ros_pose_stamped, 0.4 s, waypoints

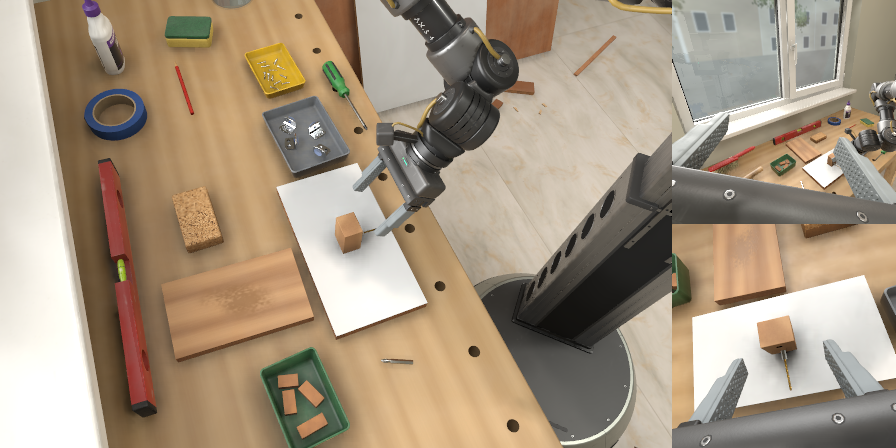R 204 -517 980, 42 -41 -81, -71 -70 -1, 80. L 382 25 1453, 18 -98 -7, -95 -16 -27, 110. Camera 656 -409 1710, -47 -17 -86, -40 92 3
right_pose: {position: {x: 0.2040, y: -0.5169, z: 0.9800}, orientation: {x: 0.878, y: -0.366, z: 0.286, w: 0.116}}
right_gripper: {position: 0.0800}
left_pose: {position: {x: 0.3815, y: 0.0249, z: 1.4535}, orientation: {x: 0.493, y: -0.541, z: 0.580, w: 0.358}}
left_gripper: {position: 0.1100}

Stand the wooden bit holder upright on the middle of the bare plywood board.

right_pose: {position: {x: 0.2247, y: -0.5304, z: 0.9451}, orientation: {x: 0.879, y: -0.362, z: 0.288, w: 0.116}}
right_gripper: {position: 0.0600}
left_pose: {position: {x: 0.3820, y: 0.0248, z: 1.4534}, orientation: {x: 0.493, y: -0.541, z: 0.580, w: 0.358}}
